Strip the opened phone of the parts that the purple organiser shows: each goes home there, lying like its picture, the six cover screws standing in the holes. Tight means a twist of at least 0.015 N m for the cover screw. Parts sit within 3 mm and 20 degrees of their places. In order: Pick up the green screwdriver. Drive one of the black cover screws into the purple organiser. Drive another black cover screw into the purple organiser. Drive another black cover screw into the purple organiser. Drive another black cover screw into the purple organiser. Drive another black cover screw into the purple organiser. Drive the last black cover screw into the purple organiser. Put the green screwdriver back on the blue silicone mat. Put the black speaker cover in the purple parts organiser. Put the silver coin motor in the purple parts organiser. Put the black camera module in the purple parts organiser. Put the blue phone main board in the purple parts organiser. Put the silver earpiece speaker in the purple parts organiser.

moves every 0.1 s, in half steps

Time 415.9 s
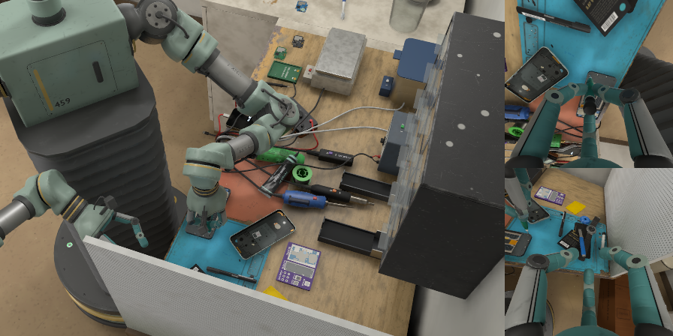C555 R438782389578550463450515415036t500474646i523513647m478512646e354729357 L478794417500600500416500445006t500514646i510495647m492497646e518756471

L498504506500358500500t499467477i471522473m528522473e517472499
L496504507500354500500t499467476i470523471m529523471
L494504506500354500500t499467476
L494504506500352500500t499467476e514476497
L495504504499352502500e510478495
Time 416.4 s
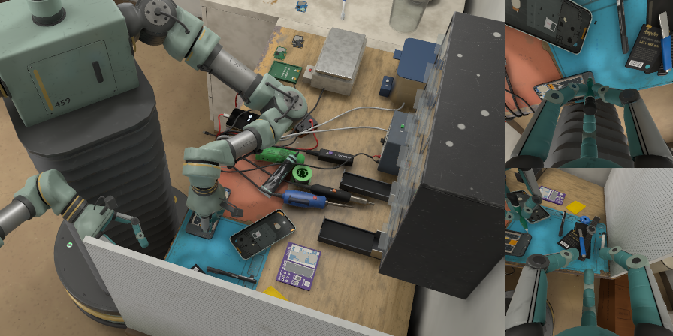C555 R438782389578550463450515415036t500474646i523513647m478512646e354729357 L477794418501600500505500400006t500514646i510495647m492497646e522748470

L495504504501352503500
L494504501502352501500
L494504501502352501500e507476490
L493504500500352500500
L494504501500352500500
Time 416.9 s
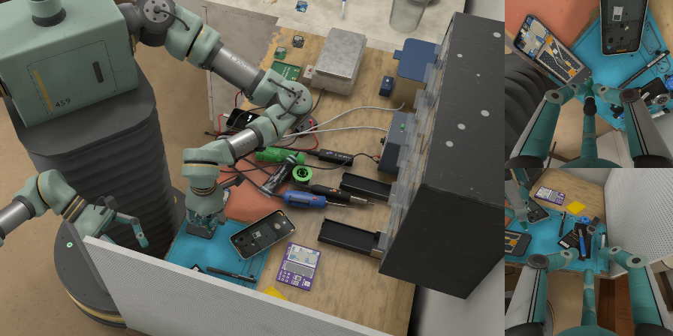C555 R438782389578550463450515415036t500474646i523513647m478512646e354729357 L477794418500600500590500457006t500514646i510495647m492497646e524742469

L496504499500352500500e505480492
L497504498502352501500
L498504496499352502500
L499504497500354500500e504480491
L501504498500354500500
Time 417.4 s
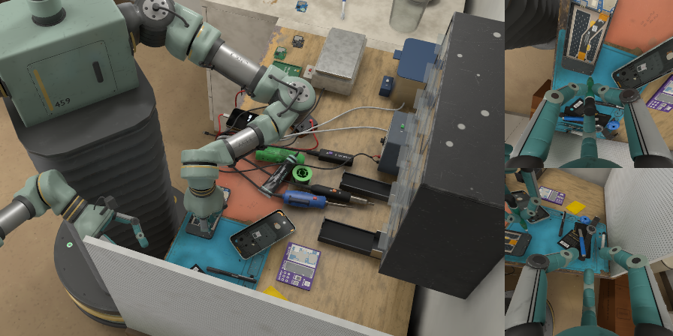C555 R438782389578550463450515415036t500474646i523513647m478512646e354729357 L476794417500600500587500549006t500514646i510495647m492497646e526736466

L500504500500352500500
L500504500499352502500e503482495
L503504499500352500500
L504504501499352502500e503488499
L503504502500352500500
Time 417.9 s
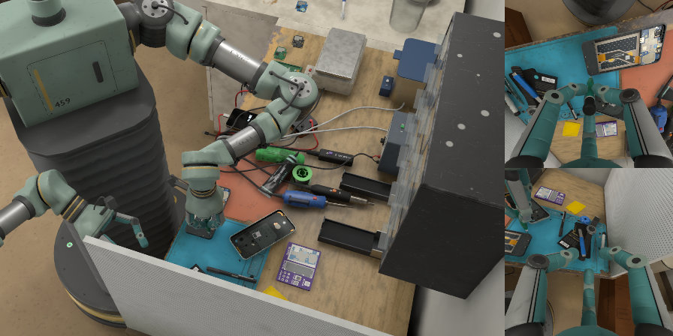C555 R438782389578550463450515415036t500474646i523513647m478512646e354729357 L477794416500600500499500600006t500514646i510495647m492497646e527731465

L502504504500352500500
L502504504500354500500e502486497
L502504504500360500500
L502502504500400500500
L502500504500446500500
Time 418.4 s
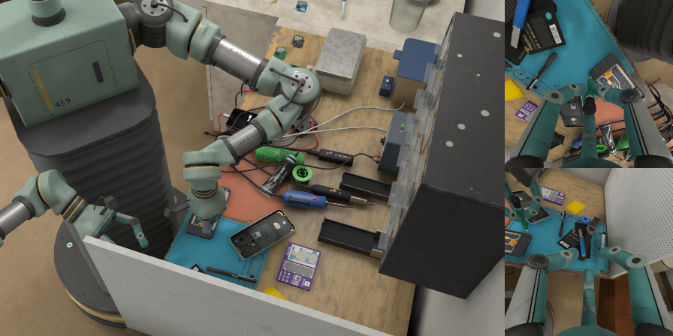C555 R438782389578550463450515415036t500474646i523513647m478512646e354729357 L477794416500600500410500543006t500514646i510495647m492497646e528727464

L501498503500482500500
L499496504
L498494503
L498492503t499469479i472522475m526522475
L499490502t499474484i479519482m520519482
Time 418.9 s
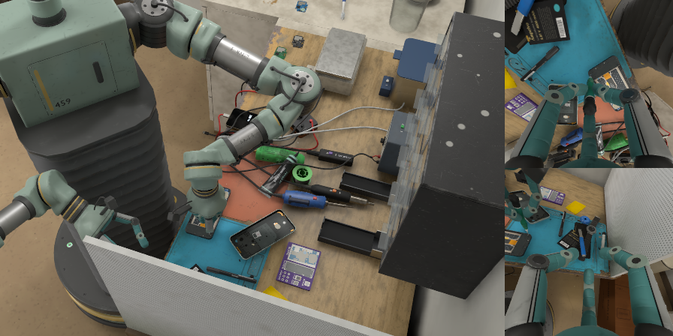C555 R438782389578550463450515415036t500474646i523513647m478512646e354729357 L478794417500600500407500536006t500514646i510495647m492497646e528726464

L499490502i480518483m519519483
L499490502
L499490502t499473483
L499488502t499472482
L499488502
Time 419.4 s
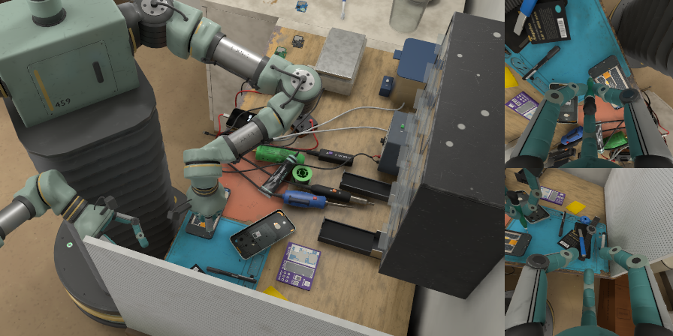C555 R438782389578550463450515415036t500474646i523513647m478512646e354729357 L478792417500600500407500536007t500514646i510495647m492497646e528725464

L499490502
hold
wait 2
L497496501
hold
hold
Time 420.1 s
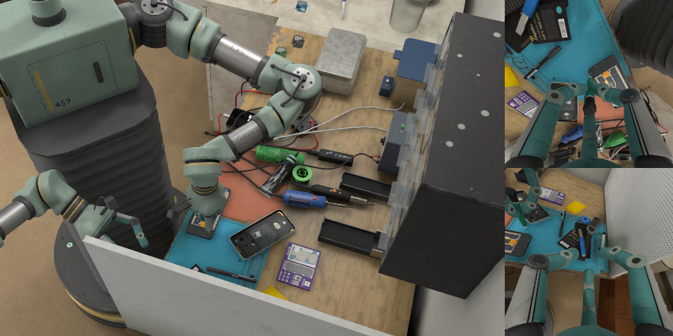C555 R438782389578550463450515415036t500474646i523513647m478512646e354729357 L478791417500600500407500536007t500514646i510495647m492497646e528724464

L499498502
hold
L499500502500522500500
L497506501500566500500
L494510501500610500500e495532504
L494508501500636500500e494538506
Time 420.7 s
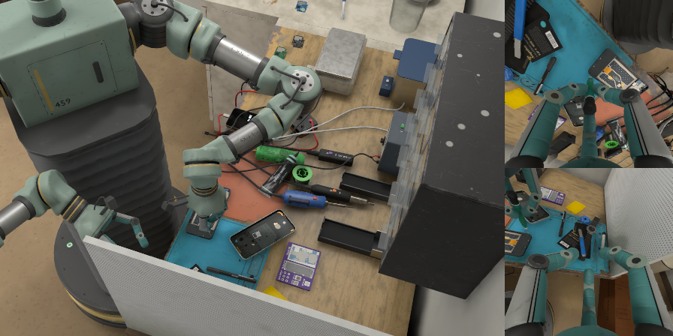C555 R438782389578550463450515415036t500474646i523513647m478512646e354729357 L477792417500600500428500570007t500514646i510495647m492497646e528726464

L493502503500644500500t499470480i476520479m523520479e492536505
L494498501500646500500t499468478i472522475m526522475
L493498503500646500500t499466476i469523471m529523471
L493498503500646500500t499467476
L494498506500646500500e492530505
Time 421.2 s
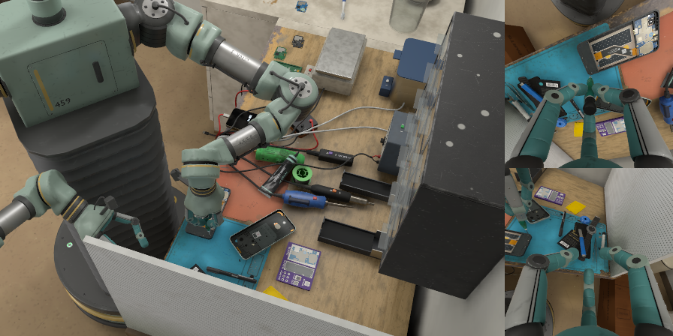C555 R438782389578550463450515415036t500474646i523513647m478512646e354729357 L476793417500600500526500597006t500514646i510495647m492497646e527732465

L497496505500646500500e493532507
L497498505500646500500
L498498506500646500500
L498498506500646500500
L498496506500646500500e490530505
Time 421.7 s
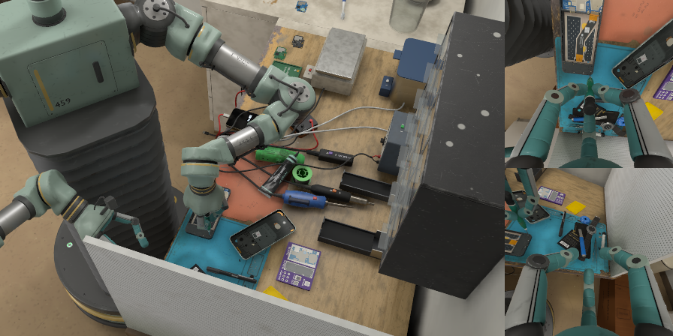C555 R438782389578550463450515415036t500474646i523513647m478512646e354729357 L476793418500600500597500524006t500514646i510495647m492497646e526738467

L499498504500646500500
L499498504500646500500
L502498504500646500500e490530508
L502496504498644499500
L503496502498646499500e485538509
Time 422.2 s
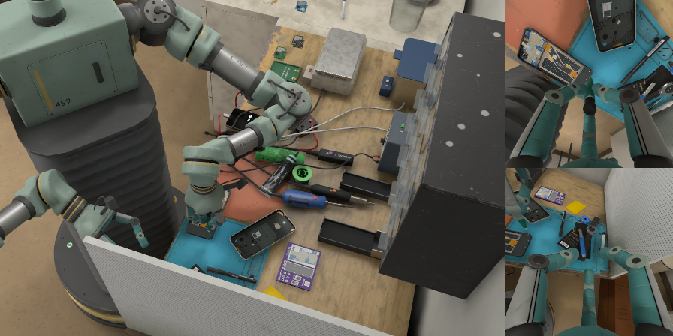C555 R438782389578550463450515415036t500474646i523513647m478512646e354729357 L477793418500600500568500426006t500514646i510495647m492497646e524744469

L503498502500646500500
L503498502500646500500
L503498499500646500500e481538504
L503498499498646499500
L501498498500646500500
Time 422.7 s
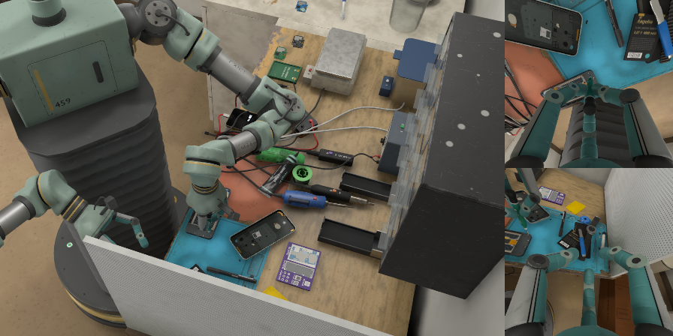C555 R438782389578550463450515415036t500474646i523513647m478512646e354729357 L478793418500600500468500405006t500514646i510495647m492497646e520752471

L501498498500644500500e477538499
L499496497500644500500
L498500499500624500500
L498500499498580499500
L500502500
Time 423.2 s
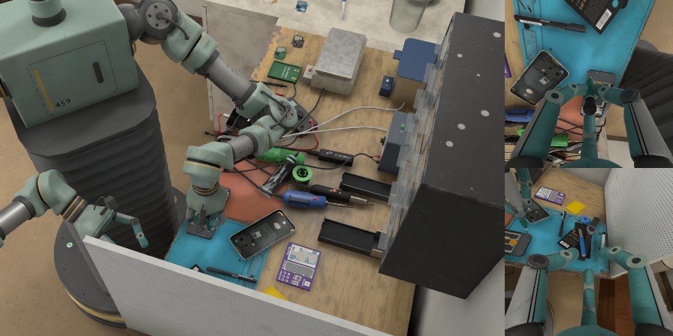C555 R438782389578550463450515415036t500474646i523513647m478512646e354729357 L478793417500600500407500463006t500514646i510495647m492497646e516758471

Lt499468478i472522474m527522474
Lt499473483i478519481m521519481
L499498502500500500500t499474484i480519483m519518483
Lt499474484
Lt499473483
Lt499472482
hold
